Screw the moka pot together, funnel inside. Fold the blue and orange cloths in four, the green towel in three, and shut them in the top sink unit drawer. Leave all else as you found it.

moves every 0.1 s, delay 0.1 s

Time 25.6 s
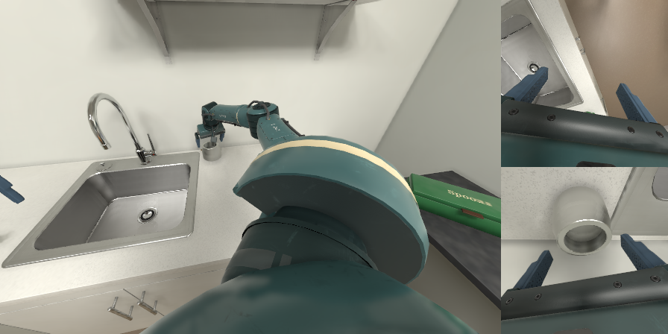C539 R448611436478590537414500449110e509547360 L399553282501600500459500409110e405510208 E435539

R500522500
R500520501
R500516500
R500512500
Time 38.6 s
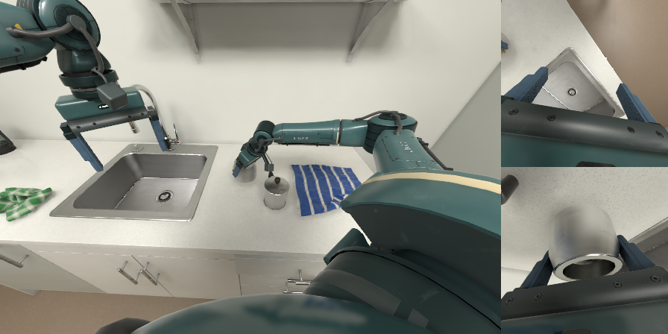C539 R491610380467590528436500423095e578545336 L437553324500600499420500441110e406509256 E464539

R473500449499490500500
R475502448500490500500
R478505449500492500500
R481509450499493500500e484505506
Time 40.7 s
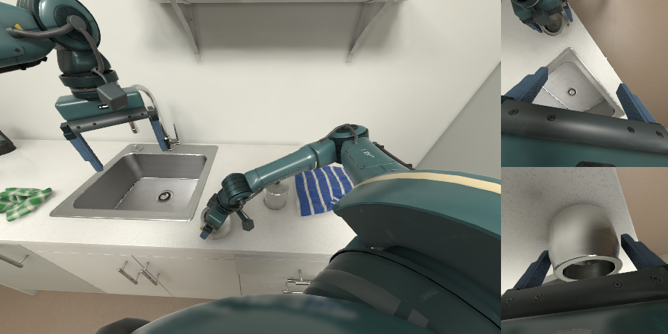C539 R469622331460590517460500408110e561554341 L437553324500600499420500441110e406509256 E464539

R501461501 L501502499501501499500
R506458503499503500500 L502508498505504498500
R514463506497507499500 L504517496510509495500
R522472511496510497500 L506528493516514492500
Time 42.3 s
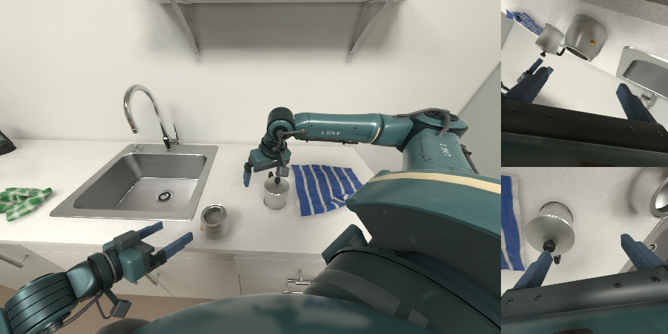C539 R511596353488598516409495459110e592541328 L451603309551537578414526544110e378568208 E464539

R524505512498512497500 L506528489525504502500
R522505511499511497500 L505525489523502502500
R517504509499509497500 L504518491518501501500
R509502505 L502510495509500500500
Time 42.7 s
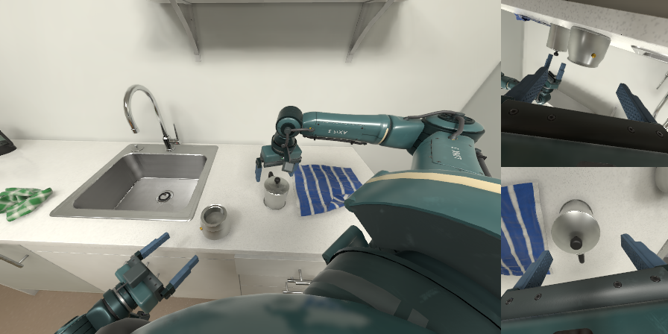C539 R522598358495599515403499476110e595541324 L454614304555509583417505555110e390589194 E464539

R502500502500501500500
L500500501500500500500
hold
L500500500
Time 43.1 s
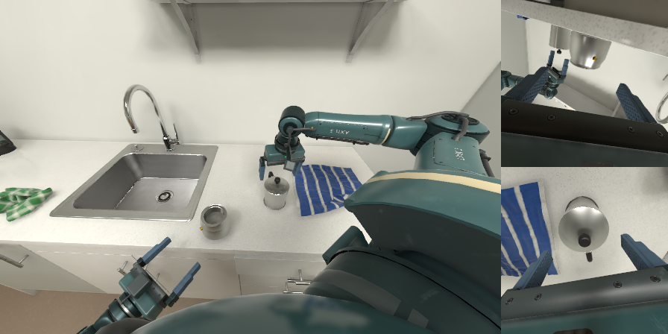C539 R524598359497599514402500480110e596541324 L455616303555502583417500555110e393592193 E464539

R500504499
R500513498
R500522497
R500528498
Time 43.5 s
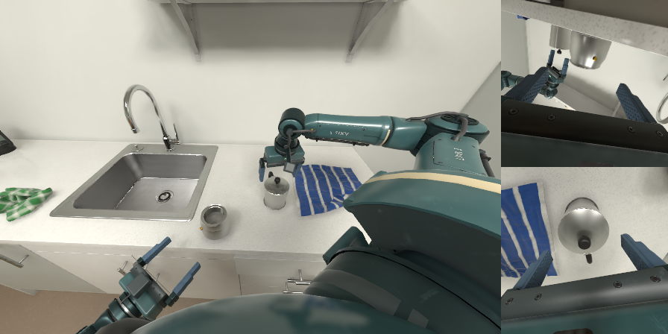C539 R524599359497599515402500480110e596541324 L455616303555502583417500555110e393592193 E464539

R499530499
R499527500e496501505
R500523501
R500517502
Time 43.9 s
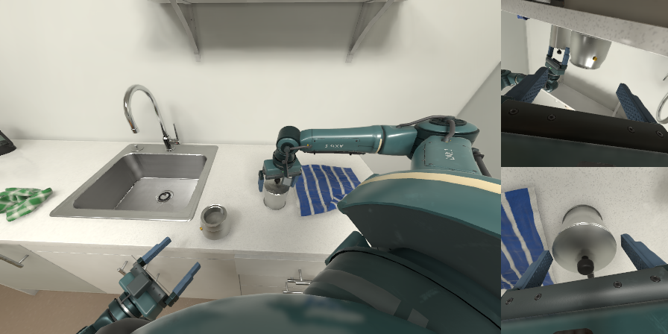C539 R524611358497599514402500480110e595543325 L455616303555502583417500555110e393592193 E464539

R500512501500500500460
R500505501500500500460
R500501500500500500460
R500500500500500500460
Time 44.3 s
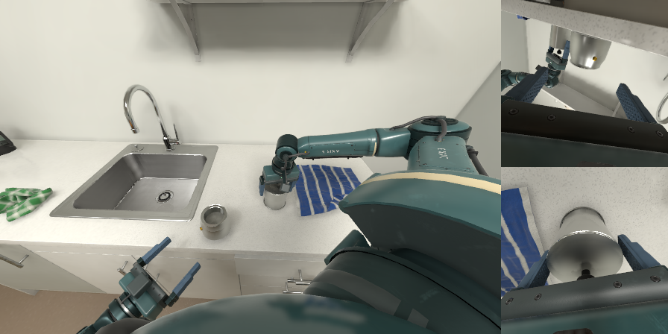C539 R524618359497599515402500480097e594543326 L455616303555502583417500555110e393592193 E464539

R500500500500500500490
R500500500500500500490
R500496500500500500490
R499486499500499500500
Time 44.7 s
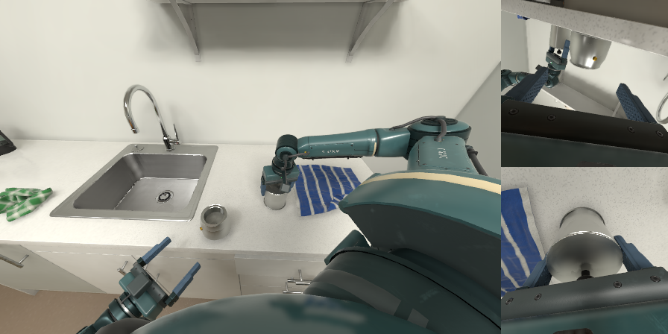C539 R524618359497599515402500480090e594543326 L455616303555502583417500555110e393592193 E464539

R495474498500497500500
R488465494500493500500
R481462490501487500500
R472465485501481500500
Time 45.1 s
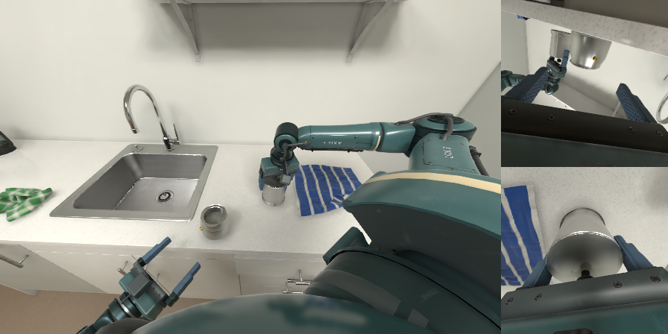C539 R520606357496599514404500473090e594542326 L455616303555502583417500555110e393592193 E464539

R466470482500477500500
R461474479500474500500 L500500501
R457478478500473500500e470493520 L502500503e498499506
R456484477500474500500e464493521 L506501508
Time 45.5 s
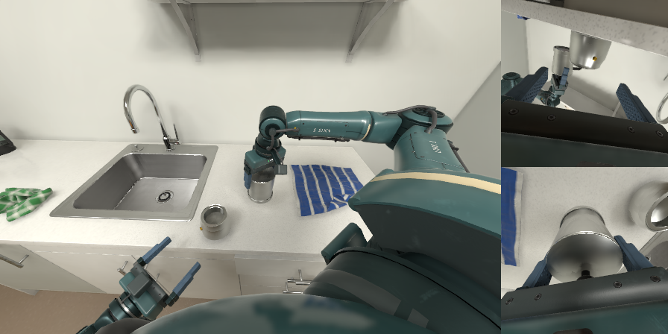C539 R508595350492599513416500445090e587540331 L455616303555502583417500555110e393592193 E464539

R456491477500477500500e464494519 L510503514
R456498476500481500500 L514504520
R456501477500483500500 L517504525
R456502477500485500500 L519504527
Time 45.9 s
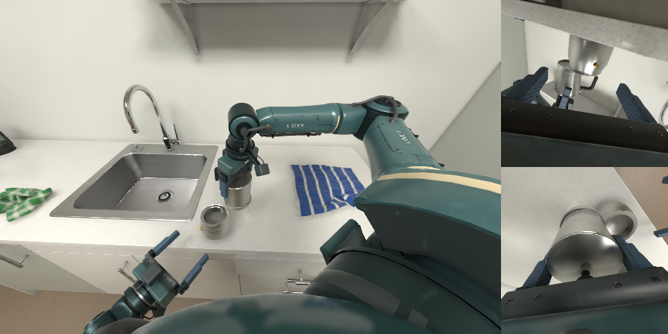C539 R486591339488599509442500418090e571538340 L460618310556502583417500556110e395594199 E464539

R460502478500486501500 L518504525
R469502483500489501500 L514503519
R480501489500493501500 L509502512
R490500495 L504502506
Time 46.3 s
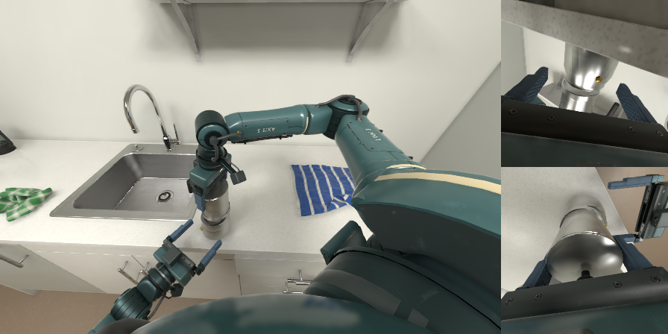C539 R471593331487599506458500409090e554539344 L466619320556502583417500556110e401599209 E464539

R497499498500499500500
hold
hold
hold
R500504500
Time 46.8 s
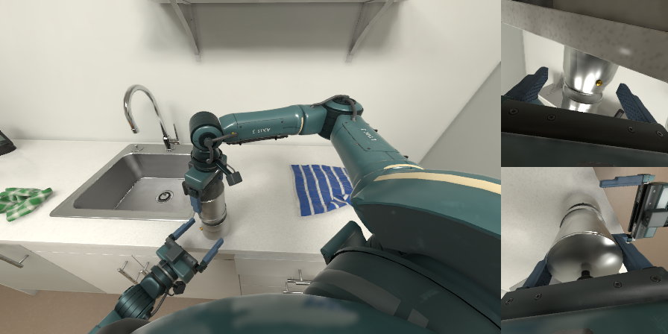C539 R470593330487599506460500408090e551539345 L467619321556502583417500556110e401599211 E464539

R500509500
R501512500
R501512499
R501511500
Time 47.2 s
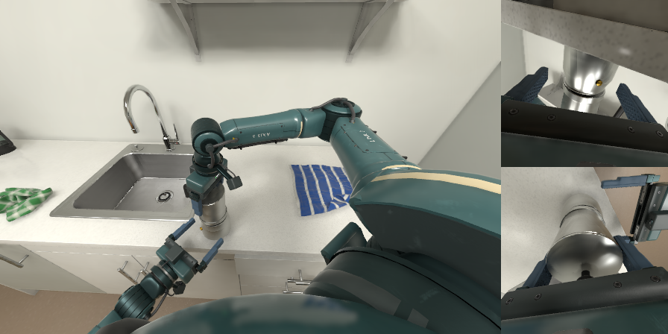C539 R470597330487599506460500408090e551540345 L467619321556502583417500556110e401599211 E464539

R500508500
R500504500
hold
hold
L502500504
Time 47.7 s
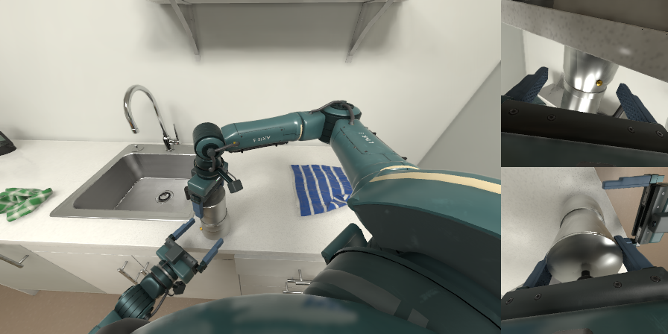C539 R470599330486599505460499408090e551542345 L467619321556502583417500556110e401600211 E464539

L504500509
L506501514
L507502517
L507502517
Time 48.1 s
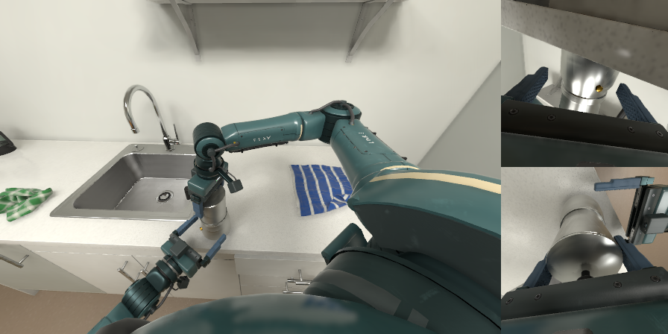C539 R470598330486599506460500408090e551542345 L469620325556502583417500556110e403600214 E464539

L507502516
L506501514
L505501511500500500460
L502501506500500500460
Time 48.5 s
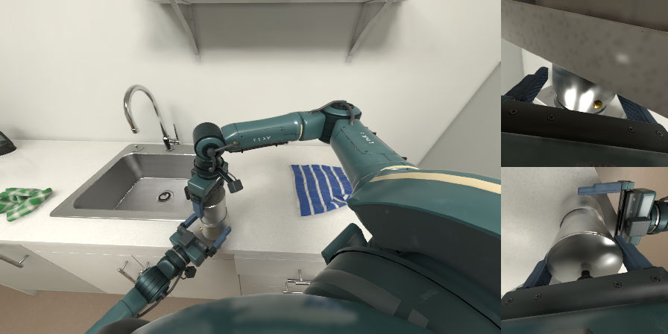C539 R470598330486599506460499408090e551542345 L472620331556502583417500556110e406601221 E464539

L500501502500500500460
L500500500500500500460
L500500500500500500490
L500500500500500500490
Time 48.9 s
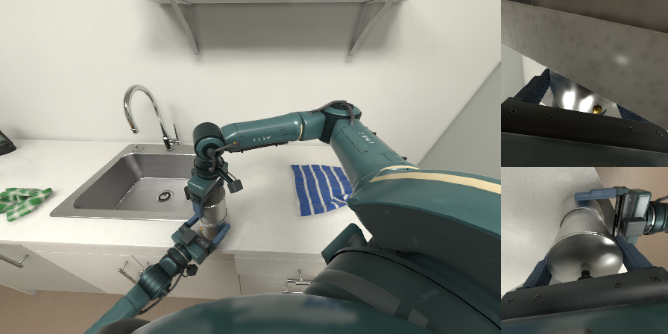C539 R470598330486599506460499408090e551542345 L472621332556502583417500556095e407601222 E464539

R500504499501502500500 L500500500500500500490
R500503500501510500500
R501503500500520500500e494497500
R501502501500531499500
R501502501500540499500
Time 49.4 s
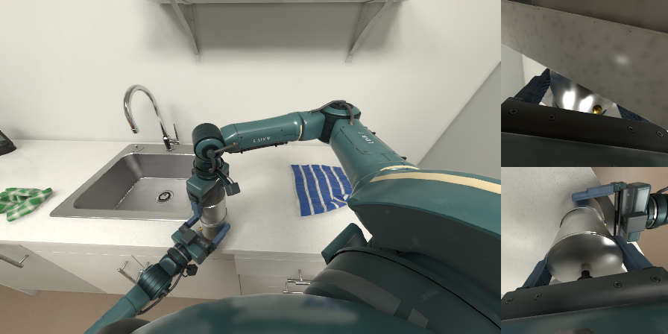C539 R470599330487599508447500415090e550541345 L472621332556502583417500556095e407601222 E464539

R501501501499546499500
R501501500499548500500
R501501500499548500500
R501501500499548500500
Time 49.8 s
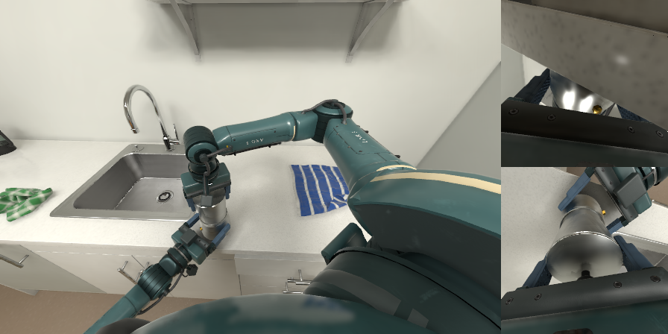C539 R470599331494599514407500463090e546541345 L472621332556502583417500556095e407601222 E464539

R501502500499548500500
R501502500499547501500e491501500
R501502499499547501500
R501502499499548501500
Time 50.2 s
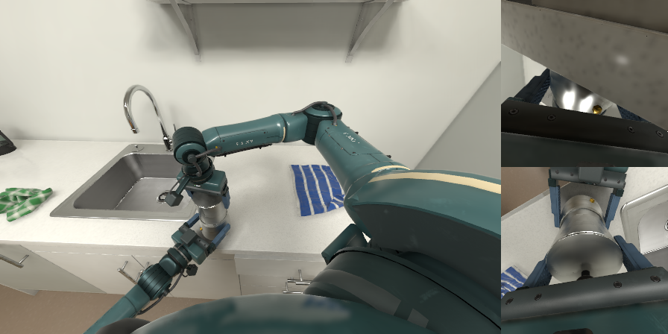C539 R471599331505599515405500531090e540542345 L472621332556502583417500556095e407601223 E464539

R501502499499548501500
R501502499500548501500
R501502499500548500500
R501502499499547500500
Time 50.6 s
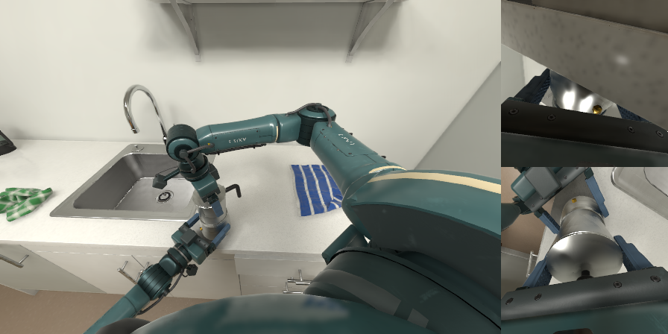C539 R471599330513599508448500585090e537544345 L472621332556502583417500556095e407601222 E464539

R501502499499547501500e502501500
R500502499499547501500
R500502499499547500500
R500502499499547501500
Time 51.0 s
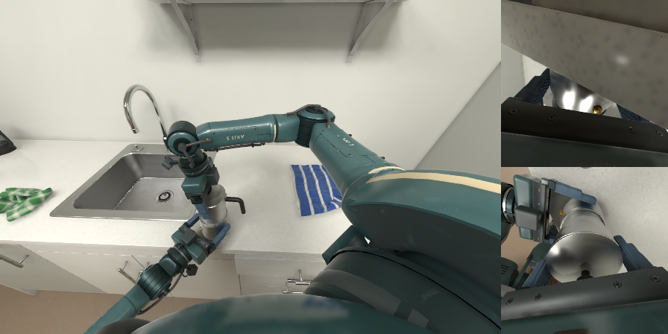C539 R471599330515599499514499599090e538544345 L472621332556502583417500556095e407601223 E464539

R500502499499548501500
R500502499499548501500
R499502499498549501500
R499502499498549501500
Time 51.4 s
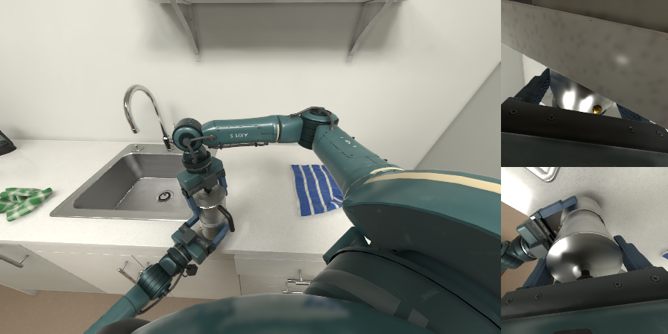C539 R471599330511599490574499567090e540546345 L472621332556502583417500556095e407600223 E464539

R499502499499546502500
R499502499499542502500
R499502500499536502500e513498500
R499502500499527502500
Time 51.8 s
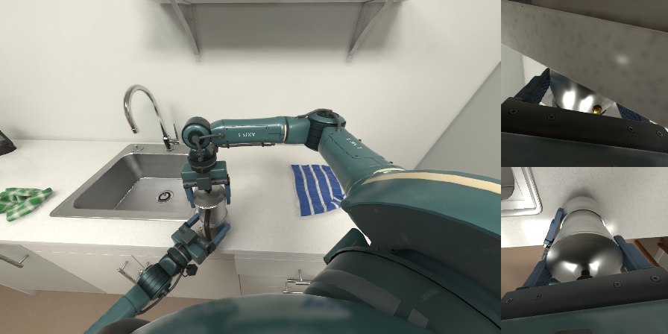C539 R471599329502599486600499506090e545547345 L472621332556502583417499556095e407600223 E464539

R499501500499516502500
hold
hold
R499502500500500502520
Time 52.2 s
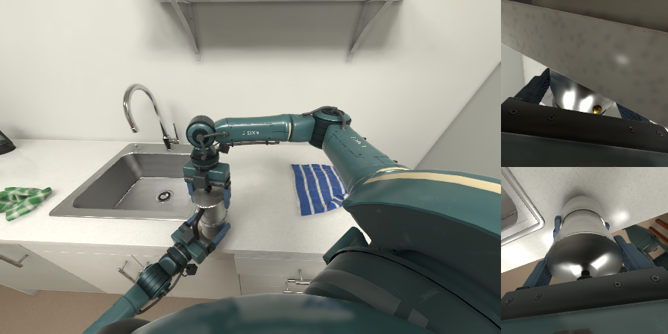C539 R471598329499599485598499480090e547545345 L472620332556502583417499556095e407600222 E464539

hold
hold
hold
R500498500
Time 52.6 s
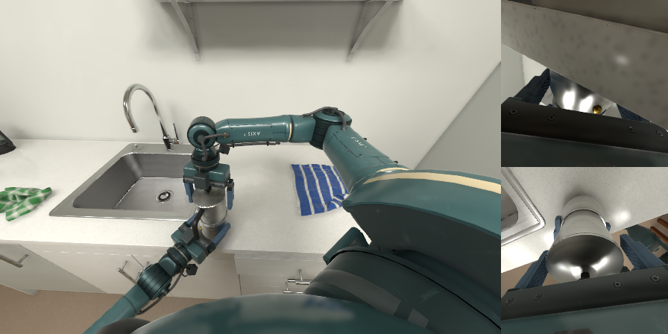C539 R471599329497599485598500480108e547546345 L472620332556502583417500556095e407600222 E464539

R500490500
R500481500500499500500
R500475500501493500500
R500474500501486500500
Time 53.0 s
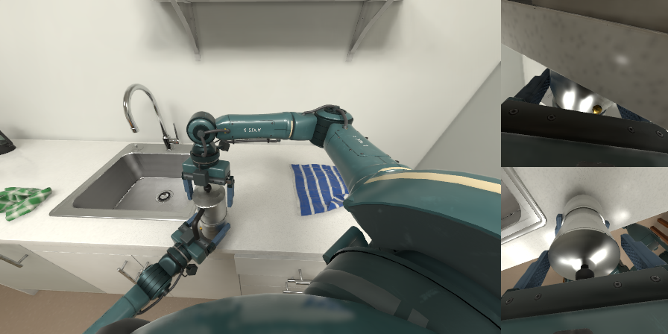C539 R471595329497599485598500480110e547544345 L472620332556502583417500556095e407601222 E464539

R500480500502476500500
R501487500503467500500
R501494501504459500500
R500498501504456501500
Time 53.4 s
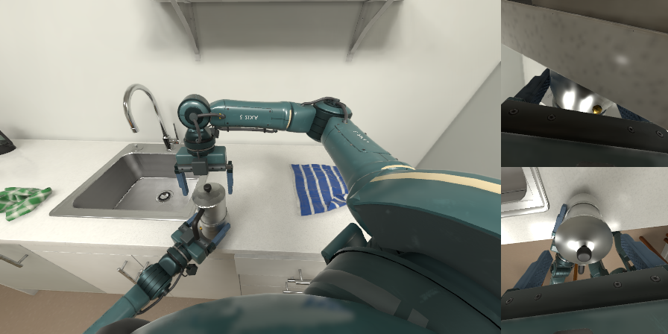C539 R471586329501599488599500514110e545540345 L472620332556502583417500556095e407601222 E464539

R500500501504454502500
R500500501503455502500
R500500501503456502500
R500500500503456503500
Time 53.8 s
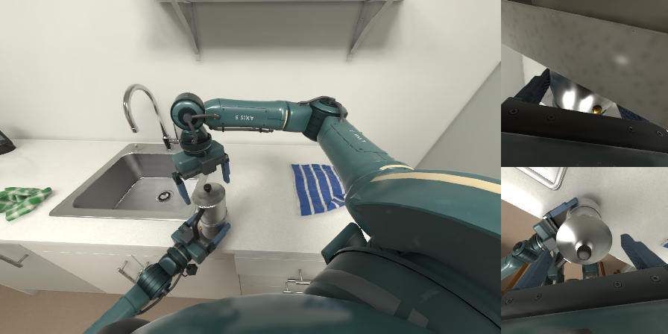C539 R471585330505600495570500572110e542540345 L472620332556502583417500556095e407601222 E464539

R500501500502456503500
R500501501501459503500e505497500
R500500500501467502500
R500500500501475502500
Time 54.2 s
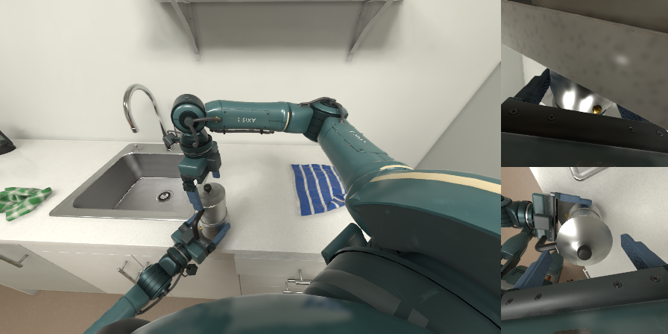C539 R471586330502600499514500599110e543540345 L472620332556502583417500556095e407601222 E464539

R499500500500487501500
hold
R500500500500499500500
hold
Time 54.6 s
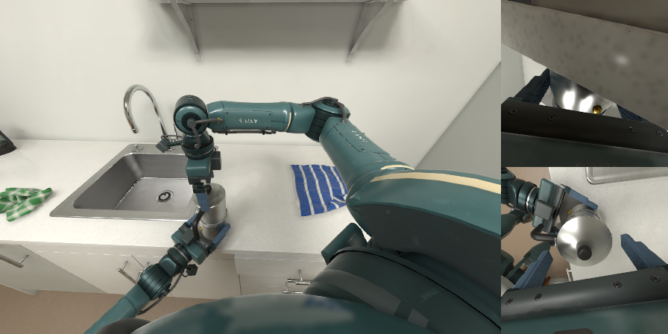C539 R471586330500600500491500600110e544540345 L472621332556502583417500556095e407601222 E464539

hold
R501508500
R501516500
R501522500
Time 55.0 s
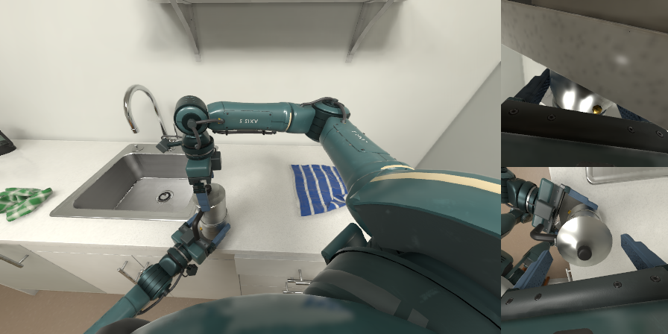C539 R471586330500600500490500599110e544541345 L472621332556502583417500556095e407601222 E464539

R500524500
R500522500
R500516500500500500460
R500508500500500500460
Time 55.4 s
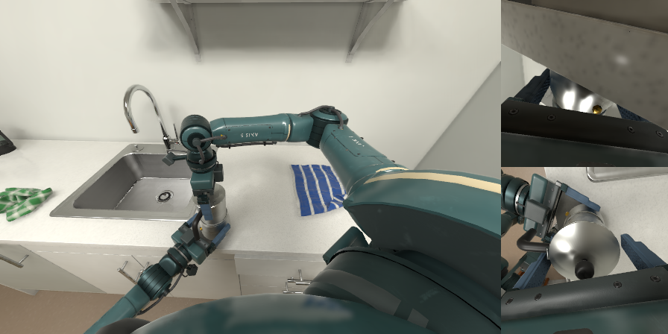C539 R471596330500600500490500600110e545545345 L472621332556502583417500556095e407601222 E464539

R500503500500500500460
R500500500500500500460
R500500500500500500460
R500500500500500500490
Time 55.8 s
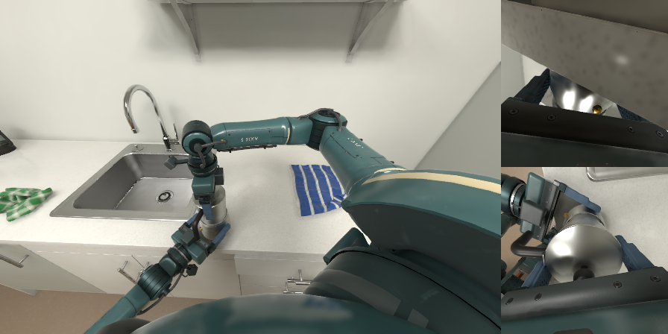C539 R471599330500600500490500600092e545546345 L472621332556502583417500556095e407601222 E464539

R500500500500502500490
R500500500500511500490
R500500500500521500500
R500500500500531500500
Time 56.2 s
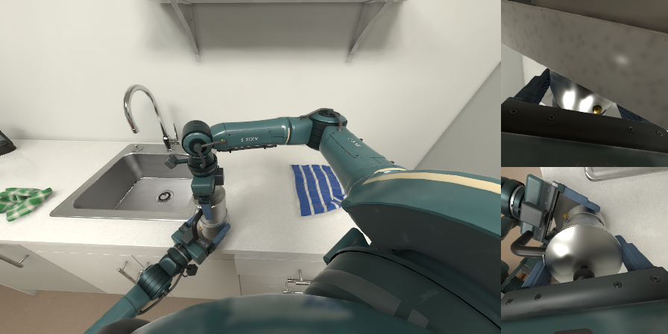C539 R471599330500600500493500600091e545547345 L472621332556502583417500556095e407601222 E464539

R500500500499539501500
R500500500499545501500
R500500500499547500500
R500500500499547500500
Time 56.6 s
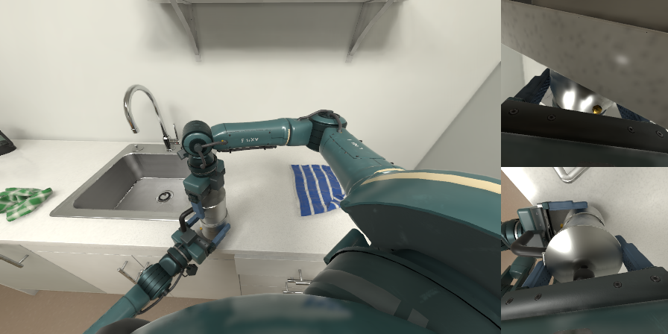C539 R471599330500600500548500588091e545548345 L472621332556502583417500556095e407600222 E464539

R500500500499546501500
R500500500499542501500
R500501501499537501500e501498500
R500501501500531501500
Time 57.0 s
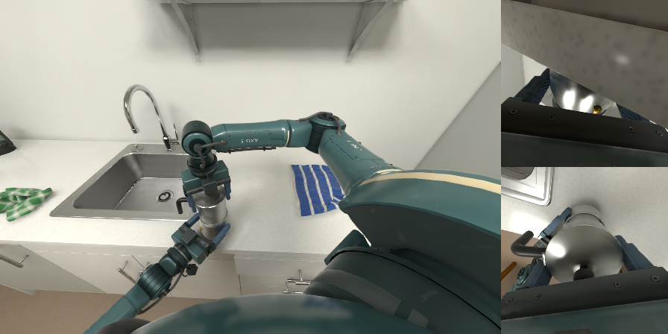C539 R471599330500600500592500539091e545549345 L472620332556502583417499556095e407600223 E464539

R500501501500527501500
R500501501499524501500
R500501501499523501500 L499500500
R500501501500521501500
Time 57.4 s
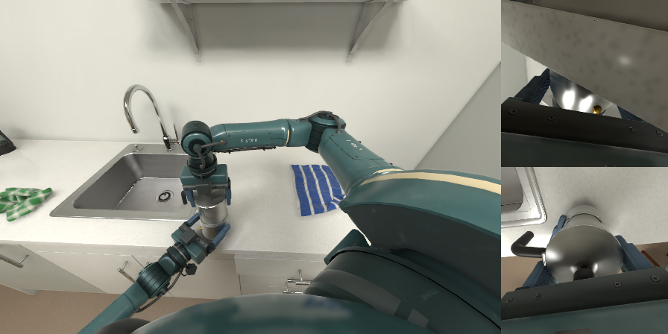C539 R471599330501600500600499508091e545548345 L473620332558502581419499558095e405599224 E464539

R500500502500518500500
R500500503500513500500
hold
hold
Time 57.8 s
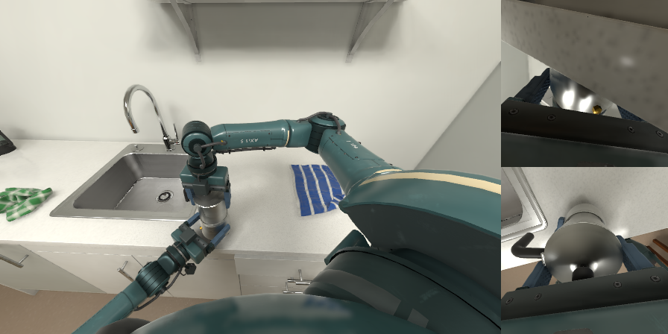C539 R471599329500600499599500490091e545549345 L473620332560502580420500560095e404597225 E464539

R501500503501505500500
R501500503501502500500
R500500503501500500500
R500500503501499500520 L498501500500496500516
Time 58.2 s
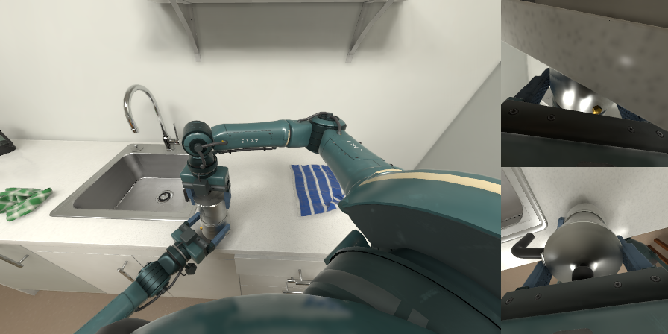C539 R471599329500600499599500490090e545549345 L473620332559502581419500559095e405598224 E464539

hold
hold
hold
R500498500 L499499500
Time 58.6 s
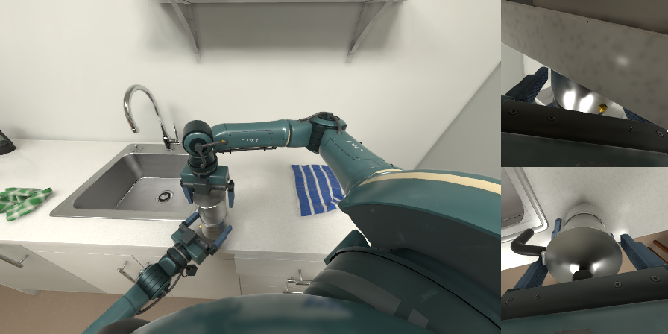C539 R471599330500600500600500491110e545549345 L472621332556502583417500556110e406600223 E464539

R500491500 L496499494
R500482500 L491500486
R500473499 L485500477
R500467499 L480499470
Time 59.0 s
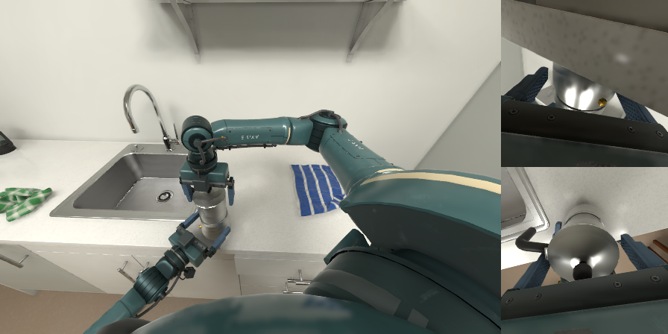C539 R471595330500600500600500491110e545547345 L471620329556502583417500556110e405600219 E464539

R500467499 L476495465
R500471500500499499500 L475491462
R500480501500497500500 L476485464498500498500
R501488501500494501460 L477481469494499496460
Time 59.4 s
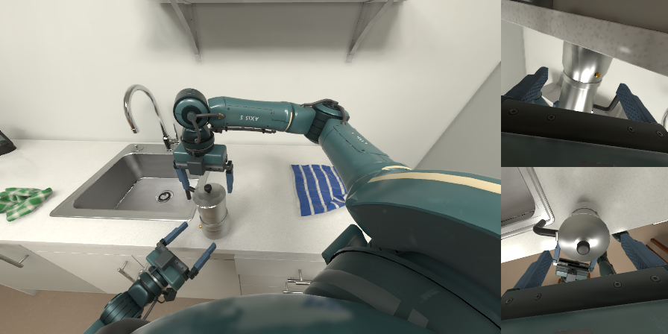C539 R471582330500600500600500491110e544541345 L461618315556502583417500556110e397596205 E464539

R502493503500488502460 L478478475486498491460
R503495504500481502460 L478478480479498486460
R503495505500475503460 L479479484473496482460
R503494505500471504460 L479481487469494480463
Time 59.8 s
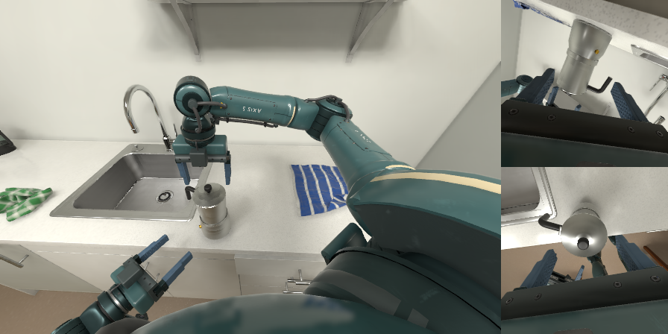C539 R472578331498600500600502509091e545540345 L451609303554512583417521551087e386583194 E464539

R504494505501471504500 L480483488468492480500
R504494505501471504500 L479483488468490480500
R504494505501470504500 L479483487469488480500
R504494506502470505500 L479482487469486481500
